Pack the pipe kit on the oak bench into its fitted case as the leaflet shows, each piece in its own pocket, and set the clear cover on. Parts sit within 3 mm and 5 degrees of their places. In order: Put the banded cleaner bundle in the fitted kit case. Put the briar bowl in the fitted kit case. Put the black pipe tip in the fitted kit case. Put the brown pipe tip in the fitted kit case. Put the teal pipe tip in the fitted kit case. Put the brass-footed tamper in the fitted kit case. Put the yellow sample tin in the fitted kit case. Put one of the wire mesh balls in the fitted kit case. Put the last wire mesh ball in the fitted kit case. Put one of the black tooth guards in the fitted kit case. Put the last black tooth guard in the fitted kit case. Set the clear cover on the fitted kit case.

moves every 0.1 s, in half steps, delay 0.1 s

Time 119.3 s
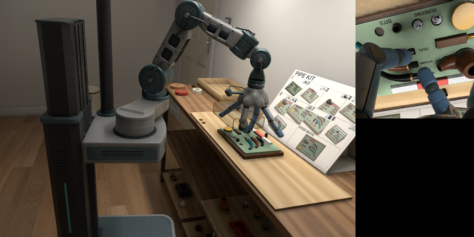C521 R576594487500600499566501575021t500480658i623500639m500520658r377500639e513499505

Rt500443497i475500515m500561497r525500515
Rt500458493i481500510m500545493r518500510
Rr510500505
Rt500491497
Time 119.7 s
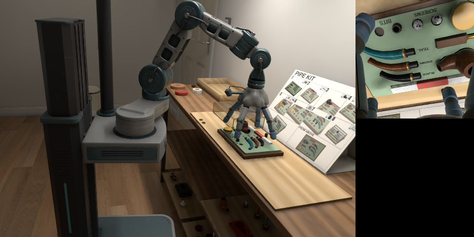C521 R576595487500600499566501575149t500416661i598500656m500583661r402500655e513499505

hold
R500498500t500505499i493500500m500495499r507500500
R500490500t500512499i488500500m500489499r513500500
R500480500i489500500r512500500
